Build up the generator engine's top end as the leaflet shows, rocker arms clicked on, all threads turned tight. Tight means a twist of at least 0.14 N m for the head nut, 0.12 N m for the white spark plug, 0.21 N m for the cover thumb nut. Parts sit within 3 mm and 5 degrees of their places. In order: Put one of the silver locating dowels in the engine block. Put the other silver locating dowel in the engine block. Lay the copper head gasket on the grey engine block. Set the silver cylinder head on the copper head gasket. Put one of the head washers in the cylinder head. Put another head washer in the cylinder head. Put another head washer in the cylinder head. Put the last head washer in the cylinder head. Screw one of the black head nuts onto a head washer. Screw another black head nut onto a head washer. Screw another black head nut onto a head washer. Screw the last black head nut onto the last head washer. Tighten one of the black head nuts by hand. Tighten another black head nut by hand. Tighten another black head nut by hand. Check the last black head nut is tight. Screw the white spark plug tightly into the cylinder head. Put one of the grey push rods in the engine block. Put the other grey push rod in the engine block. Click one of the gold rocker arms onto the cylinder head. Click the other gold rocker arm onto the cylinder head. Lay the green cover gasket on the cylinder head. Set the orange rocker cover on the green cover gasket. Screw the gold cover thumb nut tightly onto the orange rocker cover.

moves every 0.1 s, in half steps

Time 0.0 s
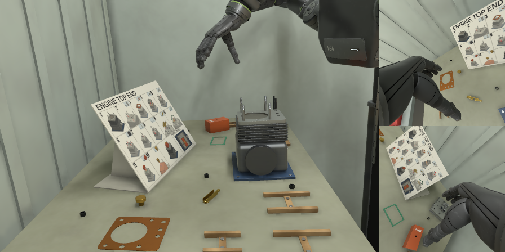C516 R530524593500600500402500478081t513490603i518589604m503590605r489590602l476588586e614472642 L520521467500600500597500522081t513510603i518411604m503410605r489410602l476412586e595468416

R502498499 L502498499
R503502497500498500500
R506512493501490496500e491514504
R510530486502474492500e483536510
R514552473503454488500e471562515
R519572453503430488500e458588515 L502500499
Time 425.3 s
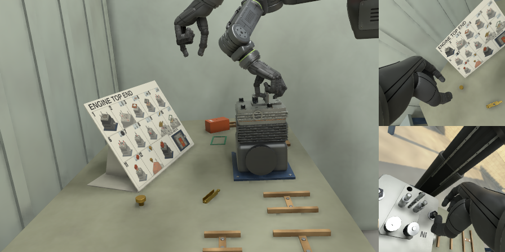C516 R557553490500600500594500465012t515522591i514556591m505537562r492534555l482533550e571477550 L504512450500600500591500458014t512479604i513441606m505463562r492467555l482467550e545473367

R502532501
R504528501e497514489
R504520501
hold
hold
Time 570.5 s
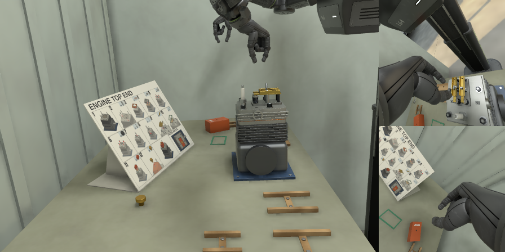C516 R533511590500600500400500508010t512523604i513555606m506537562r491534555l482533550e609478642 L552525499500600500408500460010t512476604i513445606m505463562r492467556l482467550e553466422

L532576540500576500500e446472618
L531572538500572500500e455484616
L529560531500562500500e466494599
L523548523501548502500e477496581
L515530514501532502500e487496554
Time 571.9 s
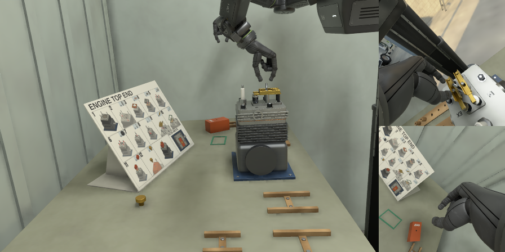C516 R533511590500600500400500508010t512523604i513555606m506537562r491534555l482533550e609478642 L558539507500600500400500508010t512476604i513445606m505463562r492467556l482467550e543462447

hold
hold
hold
hold
L501514496500502500500
L501528496500504500500
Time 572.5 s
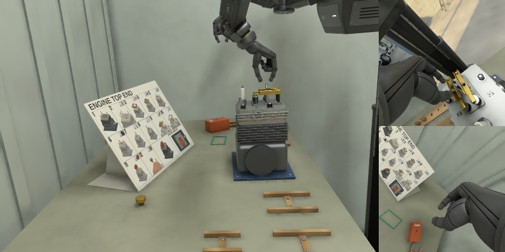C516 R533511590500600500400500508010t512523604i513555606m506537562r491534555l482533550e609478642 L558540507500600500400500508010t512476604i513445606m505463562r492467556l482467550e543463447

L501534498
L501532498
L501526498
L503522497
L503516497
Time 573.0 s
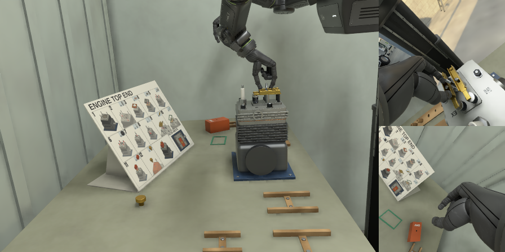C516 R533511590500600500400500508010t512523604i513555606m506537562r491534555l482533550e609478642 L558546507500600500400500510010t512476604i513445606m505463562r492467556l482467550e543467448

L503514497e499506504
Le499502504
hold
hold
L501504498500498500500
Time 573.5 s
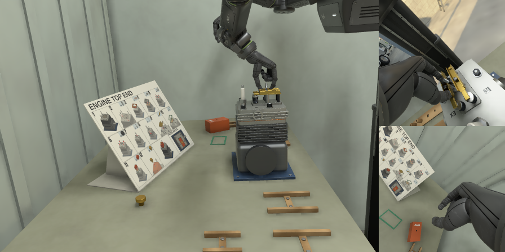C516 R533511590500600500400500508010t512523604i513555606m506537562r491534555l482533550e609478642 L558547507500600500400500509010t512476604i513445606m505463562r492467556l482467550e543467449

hold
hold
Lt501501500
L502504499500498500500
L502504499500496500500i500501499
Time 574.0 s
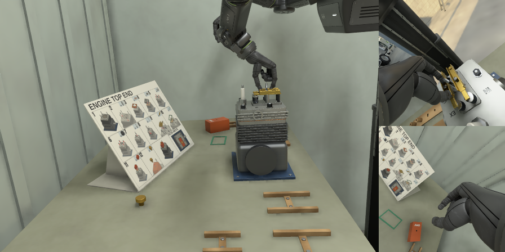C516 R533511590500600500400500508010t512523604i513555606m506537562r491534555l482533550e609478642 L558547507500600500400500508010t513476604i513445606m505463562r492467556l482467550e543467449

L502504499502494501500
Li500501500
L501504496500494500500t500499500i500501500
Lt500489497i501509497m500500499r500499498l500500499
Lt501480494i503518494m500500497r500500497l501500498
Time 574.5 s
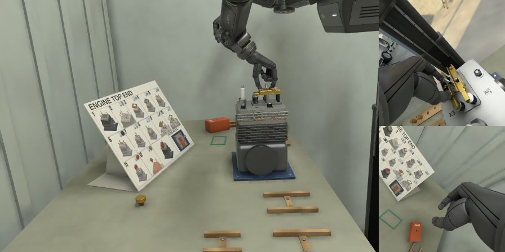C516 R533511590500600500400500508010t512523604i513555606m506537562r491534555l482533550e609478642 L558547507500600500400500505009t513476604i513446605m505463562r492466555l482467550e543467448

Lt502479493i503519493
Lt501486495i502512496m500500497r500500497l501500498
Lt500500501i500501501m500500497l501500498
R499500498 Lt499510503i498491503r500500498
Lt500512504i498490503m500500497r500500498l500500498
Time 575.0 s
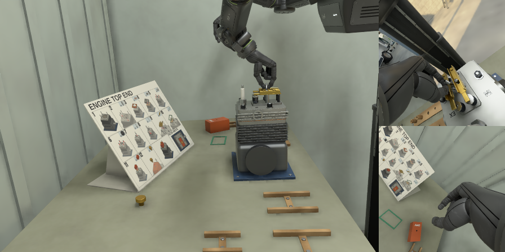C516 R533511590500600500400500508010t512523604i513555606m506537562r491534555l482533550e609478642 L558547507500600500400500504000t513468602i514452604m506462559r492466551l483467547e543467448

L500510500m500501499r499499500l500499499
Lm500501501r499499501l500500501
Lr500500503
Lm500501502l500500502
hold
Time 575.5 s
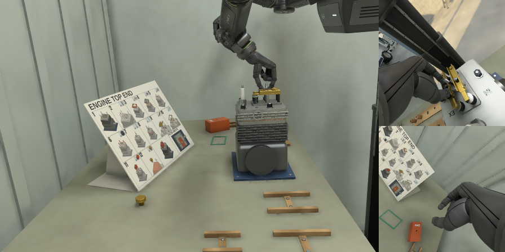C516 R533511590500600500400500508010t512523604i513555606m506537562r491534555l482533550e609478642 L558547507500600500400500504003t513472604i513450604m506464559r492466553l482467548e543468448

Lm500500502r500500501l500500501
hold
hold
L501502496502498501500
L501502496502496501500
hold
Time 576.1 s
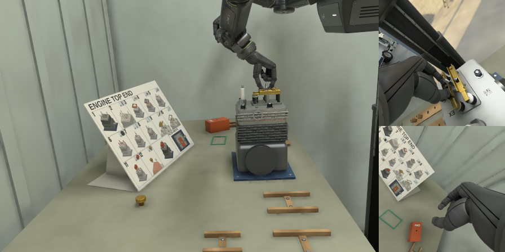C516 R533511590500600500400500508010t512523604i513555606m506537562r491534555l482533550e609478642 L558547507500600500400500504003t513472604i513450604m506463561r492466554l482467549e543468447

L501502498500494500500
hold
hold
hold
hold
L503506497
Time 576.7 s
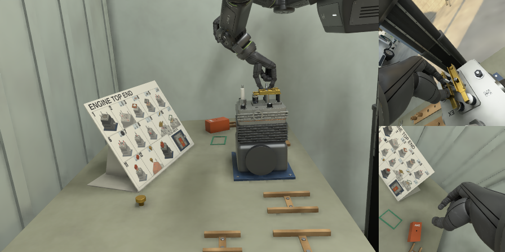C516 R533511590500600500400500508010t512523604i513555606m506537562r491534555l482533550e609478642 L558547507500600500400500501003t513472604i513449604m506463561r492466554l482467549e543468447

L503510497
hold
hold
hold
L501514498
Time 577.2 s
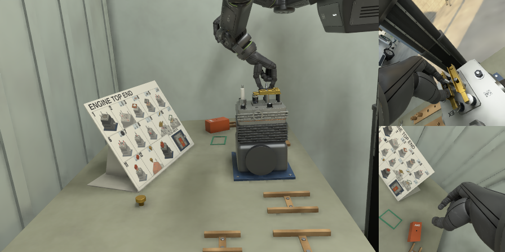C516 R533511590500600500400500508010t512523604i513555606m506537562r491534555l482533550e609478642 L558548507500600500400500501003t513473604i513450604m506463561r492466554l482467549e543468447

L501518498
hold
hold
hold
hold
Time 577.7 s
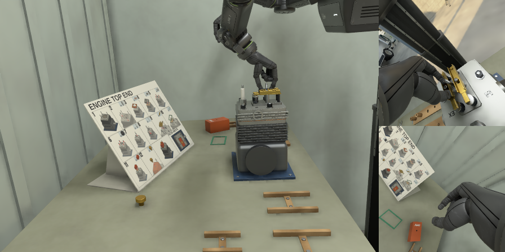C516 R533511590500600500400500508010t512523604i513555606m506537562r491534555l482533550e609478642 L558548507500600500400500501008t513475604i513447605m506463561r492466554l482467549e543468447

L497512497
L499506498
L499498498e501496498
L499490496e501490496
L501478496501504502500e502478501
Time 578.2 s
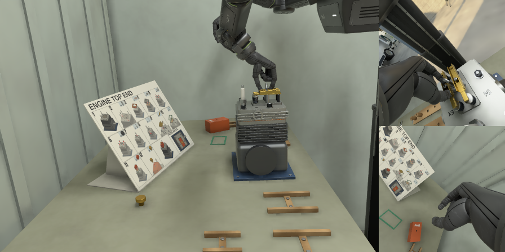C516 R533511590500600500400500508010t512523604i513555606m506537562r491534555l482533550e609478642 L557547507501600500400501501008t512475604i513446605m506463561r492466554l482467549e543468447

L503462497501508502500
L505452497501512502500
L505456497500512500500t500501500i500499500m499500501r500500502l500500501
L502470499500510500500
hold
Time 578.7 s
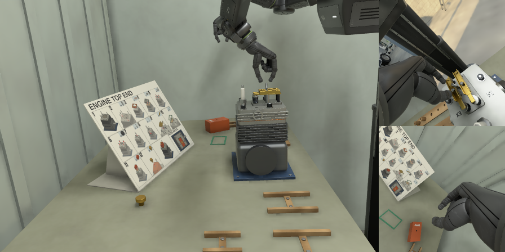C516 R533511590500600500400500508010t512523604i513555606m506537562r491534555l482533550e609479642 L558540507500600500400500508009t513476604i513446605m505463562r492466555l482467549e543463447

Li500499500
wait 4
L501500496
hold
hold
Rt500499500i500502500m499500501 L503500497
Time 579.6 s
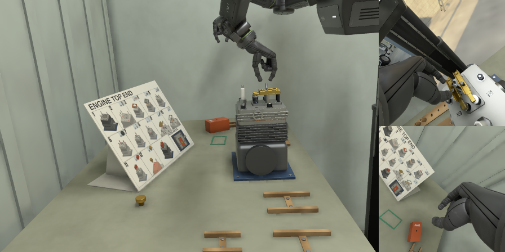C516 R533511590500600500400500508010t512523604i513555606m506537562r491534555l482533550e609479642 L558539507500600500400500509009t513476604i513445605m505463562r492466556l482467550e543463447

Rt500492501i500511501m499500510
Rt500480501i501522501m498508527
Rt500472499i504528499m498533539
Rt500474498i507522498m500551532
Ri506514498m501538516
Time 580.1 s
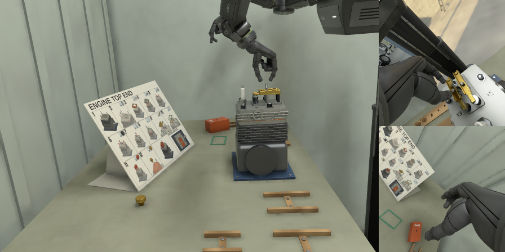C516 R533511590500600500400500508074t512494604i518586605m503575606r491534555l482533550e609479642 L558540507500600500400500509009t513476604i513445605m505463562r492466556l482467550e544463447

Rm502525502
hold
hold
hold
R500516494t500506501i500495500m500495500 L498490493500492500500
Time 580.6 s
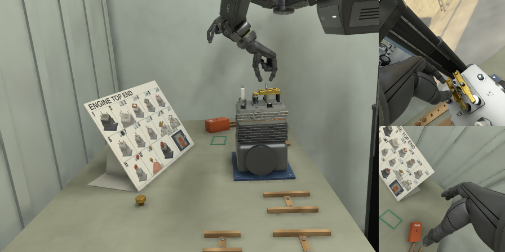C516 R533511590500600500400500508081t512490603i520587605m505589605r491534555l482533550e609479642 L558540507500600500400500509009t513476604i513445605m505463562r492466556l482467550e543463447

R496538491500502500500t500504501i500495500 L495480488500482500500
R492574483t500506501i500496500m500495500 L487464478500464500500
R486604475500504500500i500501499m501496500e476536489 L482448468500450500500e524470430
R483634470i500503498 L476434460500436500500e534462414
R480650467500504500500m500498500 L473426457500428500500e545458407
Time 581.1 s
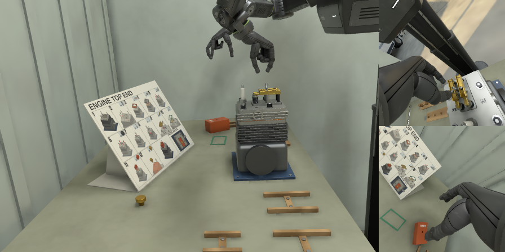C516 R530529586500600500401500510071t512497605i519579607m506582605r491534555l482533550e606484641 L554531502499600500402499479009t513476604i513445605m505463562r492466556l482467550e547458437

R481660466502504501500t500509501i500503499m500496500l500500499 L471422455501424498500e554460403
R481664466501504502500t501500500i501506498m500499500l501500500 L471422455501422498500e562462403
R481666466501504502500i501503498m500501500 L469426454501422498500e565470408
R481666466499504502500t500496499i501503498m500502500 L471432455500422500500e564494412
R480666467499504502500i500503498 L471446457500420500500
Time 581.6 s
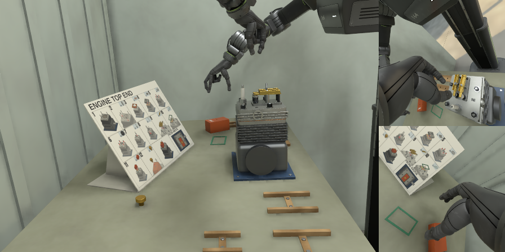C516 R526562580500600500401500513070t513498605i520579607m505582605r491534555l483533550e599499634 L548516493500600500427500432009t513476604i513445605m505463562r492466556l482467550e559451418

R481666466499506502500i500503498 L471460455500420500500
R482660468i500503498 L469474454500420500500
R483646470502504501500t500504501i500506498m500498500 L469486454500422500500
R487616478t500499500i501504498m499500500e478560444 L471492457500422500500
R490584483t500499500i501504498m500501500e483542456 L471496457500422500500
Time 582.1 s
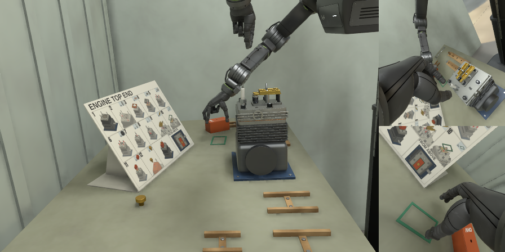C516 R522591574501600500401500516070t513498605i520580607m505581605r491534555l483533550e594515622 L542512484500600500473500404009t513476604i513445605m505463562r492466556l482467550e573453404

R494548490499502502500i501503498m500501500e489524474 L473498457500422500500e558522454
Ri500503498 L471498457500422500500e556534455
Ri500503498 L471498457500420500500e552532463
R502502501i500503498 L470498458502420501500e548534468
Ri500503498 L470500458500420500500e545528471
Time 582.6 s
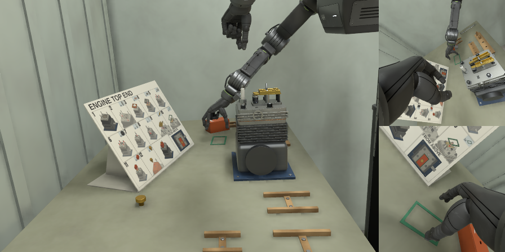C516 R521595573500600500401500516071t513497605i520579607m505582605r491534555l483533550e593518619 L535512475500600500527500404009t513476604i513445605m505463562r492466556l482467550e584459395

Ri500504498 L470498458500420500500
Ri500504498 L471498457500420500500
L471498457499422502500
Ri501503498 L471498457499420502500
Ri501503498 L470498458499420502500
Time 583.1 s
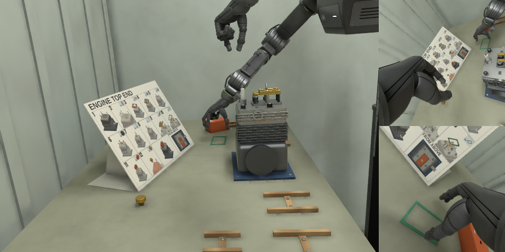C516 R521595573500600500401500516071t513497605i520580607m505582605r491534555l483533550e593518619 L530512467501600500569500428009t513476604i513445605m505463562r492466556l482467550e591463391

Ri501503498 L470498458500420500500
Ri500504498 L470498458500422500500
Ri500504498 L472498459499424502500
Ri500504498 L473498461499430502500e485484508
L479498469499444502500e485482508
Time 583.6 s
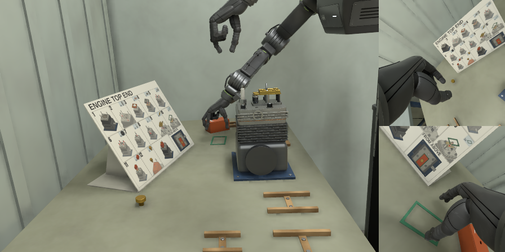C516 R521595573500600500401500516071t513497605i520580607m505582605r491534555l483533550e593518619 L523512458500600500597500477009t513476604i513445605m505463562r492466556l482467550e591463391

Ri500503498 L485498479499460502500e485486508
Ri500503498 L493498490499476502500
Ri500503498
Ri501504498
Ri501504498
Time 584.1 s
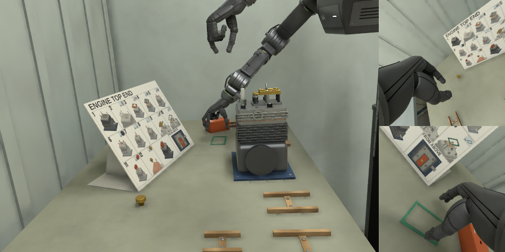C516 R521595573500600500401500516071t513497605i520579607m505582605r491534555l483533550e593518619 L521512456500600500600501491009t513476604i513445605m505463562r492466556l482467550e590461392

Ri501504498
Ri500504498
Ri500503498
Ri500503498
R501500502i500503498
Ri500504498 L503498503
Ri500504498
Ri500504498
Ri501504498
Ri501503498
Ri501503498
Ri500503498
R503506503i500504498
R505522504i500504498
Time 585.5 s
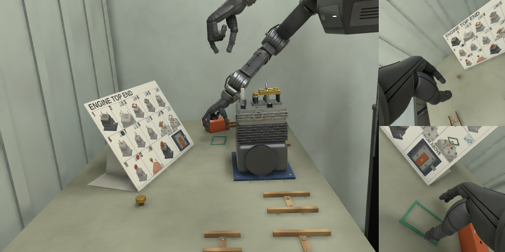C516 R521595574500600500401500516071t513497605i520579607m505582605r491534555l483533550e593518619 L522512456500600500600500491009t513476604i513445605m505463562r492466556l482467550e590461392

R507538504i500504498
R509554505i500504498
R509556505i500503498
R507550504500498500500i501503498
R506536502i501503498
